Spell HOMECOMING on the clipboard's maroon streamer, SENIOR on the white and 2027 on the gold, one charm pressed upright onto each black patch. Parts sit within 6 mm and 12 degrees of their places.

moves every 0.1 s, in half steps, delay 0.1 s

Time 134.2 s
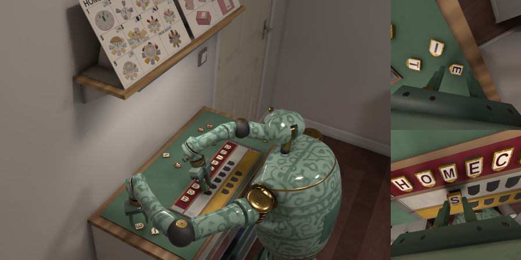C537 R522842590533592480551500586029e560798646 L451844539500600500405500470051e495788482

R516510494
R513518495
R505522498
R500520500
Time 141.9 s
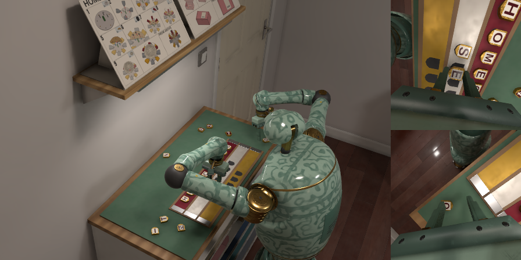C537 R599841685511597476411499455051e666787690 L529843600500600500413500550034e489778541

R511514514499514497500
hold
hold
hold
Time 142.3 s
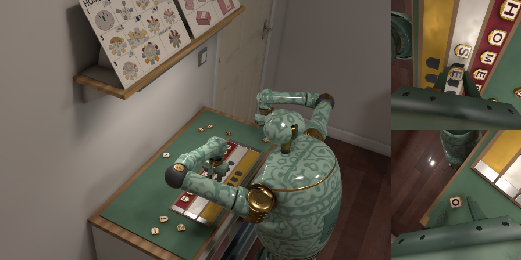C537 R601844688510596474406500465051e667789689 L529843600500600500413500550034e489778541

L498516499
L496532500
L496530500
L500516500500500500510
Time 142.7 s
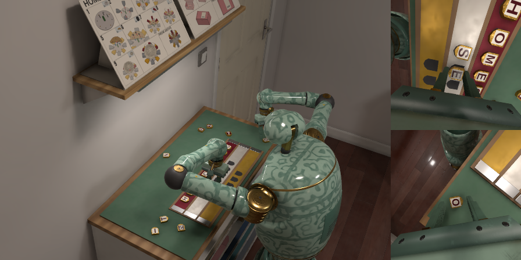C537 R601844688510596474406500465051e667789689 L529847600500600500413500550034e489781541

L503506499500500500509
hold
L500488500
L500476500
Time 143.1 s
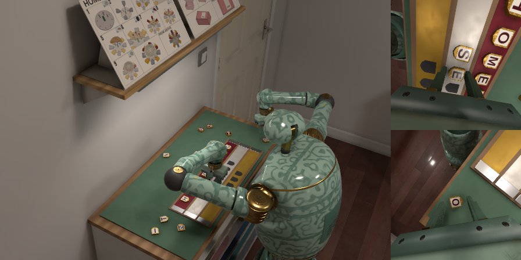C537 R601844688510596474406500465051e667789689 L529849600500600500413500550043e489781541

L501480498
hold
hold
hold
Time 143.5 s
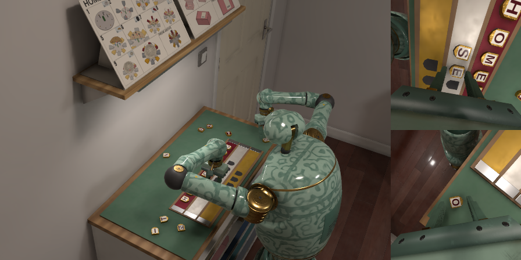C537 R601844688510596474406500465051e667789689 L529846600500600500413500550043e489780541

L500498500500500500466
hold
hold
hold
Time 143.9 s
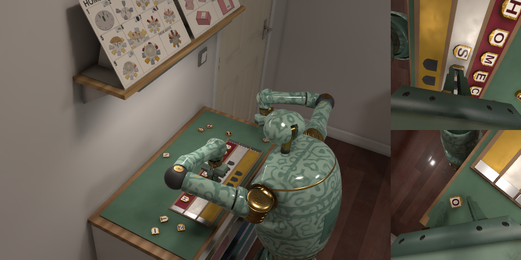C537 R601844688510596474406500465051e667789689 L529846600500600500413500550008e489779541

L501502498
L501508498
L501512498
L500512500
L500512500
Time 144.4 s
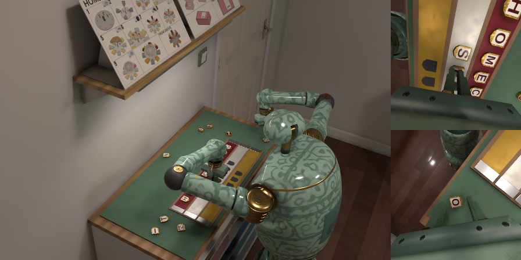C537 R601844688510596474406500465051e667789689 L529847600500600500413500550008e489780541

hold
hold
L500494500
L496476505500498500540
L473464529505492498540
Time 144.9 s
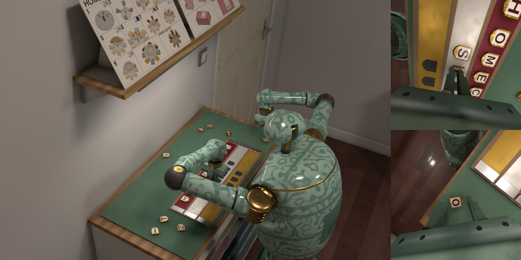C537 R601844688510596474406500465051e667789689 L528846600500600500413500550008e489779541

L447464554511484496540
L421478577516478494511
L407492591519474493500
L402498597521472493500
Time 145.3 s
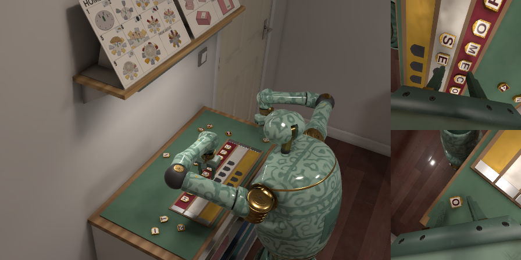C537 R601844688510596474406500465051e667789689 L516840612503600508408500539051e489781541

L401498599520470494500
L401498599521470497500
L404500598521472497500
L401500599523472498500
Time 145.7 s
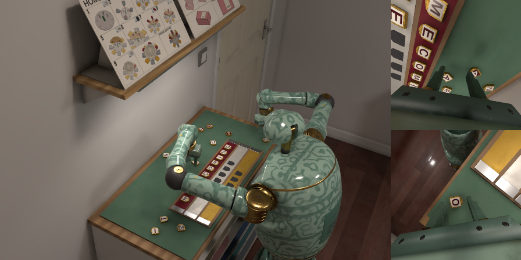C537 R601844688510596474406500465051e667789689 L495840633504597522402500519051e491788550

L403500595522472500500
L415506583520474501500
L434512568517480502500
L460516541512488503500
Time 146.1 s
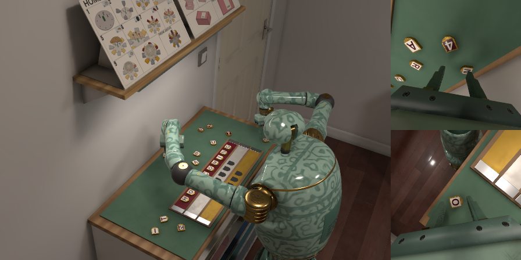C537 R601844688510596474406500465051e667789689 L477841651501593535400501500051e498793564

L487512514
L499506502
hold
hold
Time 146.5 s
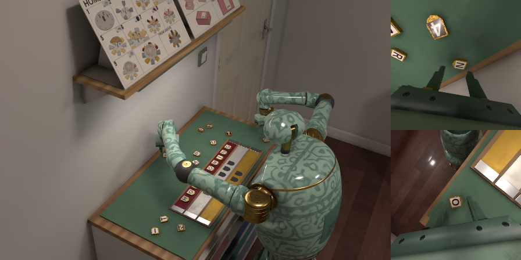C537 R601844688510596474406500465051e667789689 L473843654499592539400500497051e498795565

hold
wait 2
L501498498
L501496498
hold
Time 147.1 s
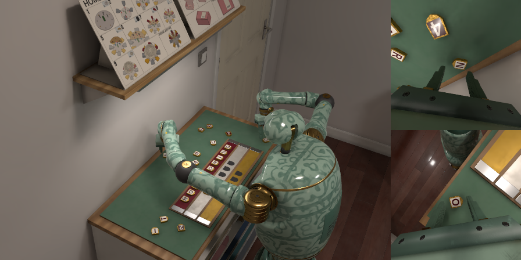C537 R601844688510596474406500465051e667789689 L473843654498592539400499497051e498795565

L501498498
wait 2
L496512498500498500500
L494526495500496500500
L494528495
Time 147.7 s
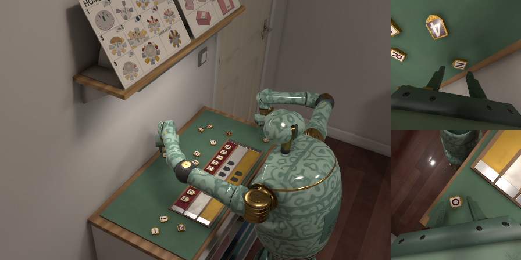C537 R601844688510596474406500465051e667789689 L473845654498592539400500496051e498796564

L497522496
L500510500
hold
hold
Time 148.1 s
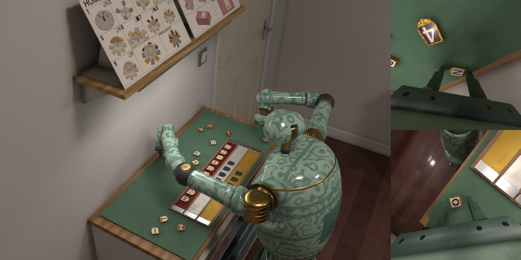C537 R601844688510596474406500465051e667789689 L472849654498592539400499495051e498798564

L501500498500500500460
L501500498500500500460
L501498498500500500460
hold
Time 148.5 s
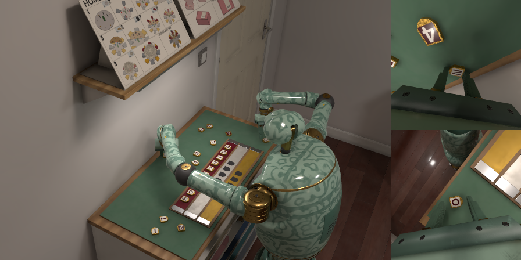C537 R601844688510596474406500465051e667789689 L472849654498592539400500495033e498798564

hold
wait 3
L500476500
L506454496500502500500
L535450479500508500500e477468465
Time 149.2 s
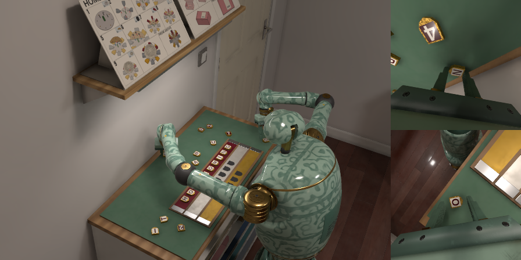C537 R601844688510596474406500465051e667789689 L473844654498592539400500496033e498795564

L566466454500516500500e461474433
L592484433500524500500e458484417
L606494422499528497500e464492418
L613500421497530496500e473496427
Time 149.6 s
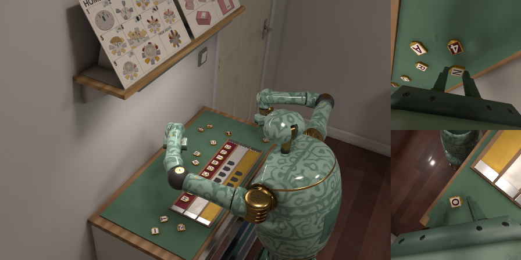C537 R601844688510596474406500465051e667789689 L490840642503592539401498510033e490791548

L616500421499530497500e479496437
L614500420498530499500
L614500420498530499500
L616500421499532497500
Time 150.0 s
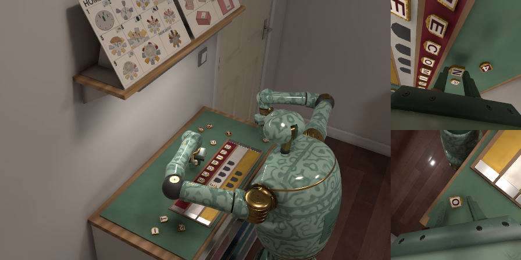C537 R601844688510596474406500465051e667789689 L513840626511592538405498531033e486790536

L613502423499530497500
L600504431498526499500
L577508446498520499500
L546510469498512499500
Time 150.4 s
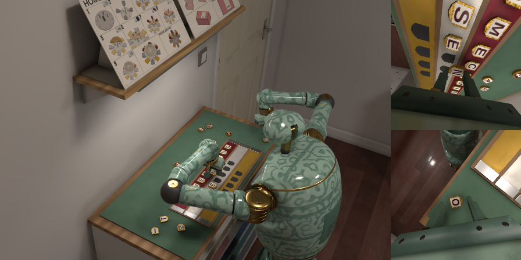C537 R601844688510596474406500465051e667789689 L533840612517592535412498547033e486790532

L520512487499506497500
hold
hold
hold
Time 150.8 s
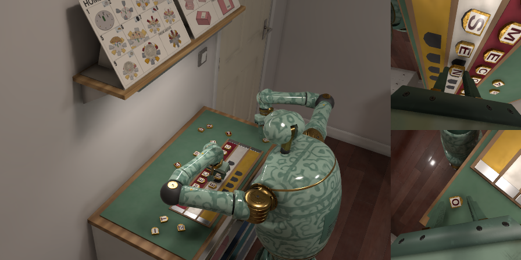C537 R601844688510596474406500465051e667789689 L536842611519592534413500550033e485791532

L502516501
L503530504
L503530504
L500516500500502500510
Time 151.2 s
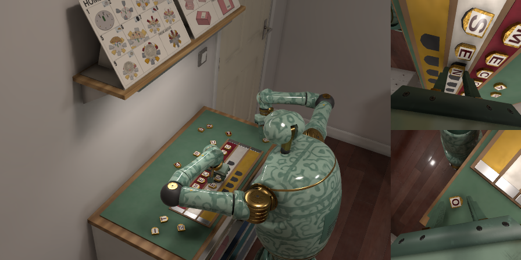C537 R601844688510596474406500465051e667789689 L536847611519592534413500550033e485794532

L501508498
L501500498
L500488500
L500476500
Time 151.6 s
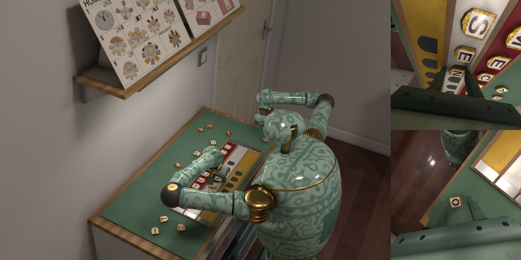C537 R601844688510596474406500465051e667789689 L536847611520592534414500550043e485794532

L501482498
L501492498
hold
hold
R476488471504476502500 L476486471496474503507
